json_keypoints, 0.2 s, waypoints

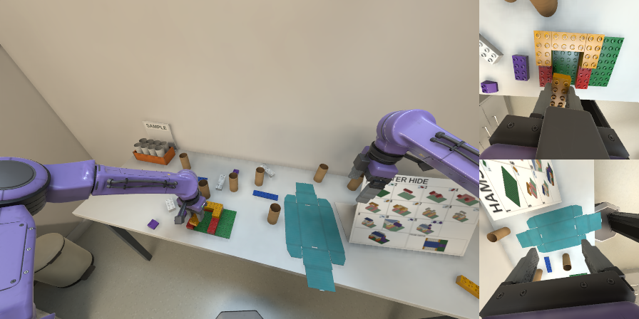R 444 -377 307, 0 0 -100, -97 26 0, 83. L 482 162 89, 0 0 -100, -38 -92 0, 30. Base. Camera 133 -2 717, 74 -2 -68, -3 -100 0
{"right": {"points": [443.3, -376.7, 427.3, 493.5, -389.9, 307.4, 393.5, -363.3, 307.3]}, "left": {"points": [481.6, 161.9, 208.8, 472.1, 138.5, 88.8, 491.4, 185.1, 88.8]}, "base": [0.0, 0.0, 0.000]}

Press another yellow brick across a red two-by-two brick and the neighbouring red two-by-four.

{"right": {"points": [443.6, -376.8, 427.1, 493.8, -390.1, 307.2, 393.8, -363.5, 307.0]}, "left": {"points": [491.6, 191.1, 199.2, 486.2, 171.4, 79.2, 497.2, 210.3, 79.1]}, "base": [-0.2, 0.0, 0.000]}
